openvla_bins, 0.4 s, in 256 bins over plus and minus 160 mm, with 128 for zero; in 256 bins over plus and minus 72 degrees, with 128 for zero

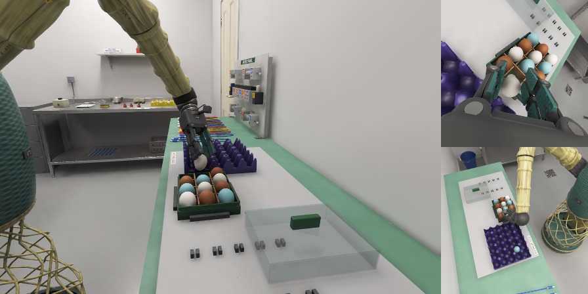R -57 15 755, 32 87 -37, -77 1 -64, 39. Base. Camera 355, 0 -95 -30

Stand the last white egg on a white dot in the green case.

129 130 105 140 114 108 81 128 128 128
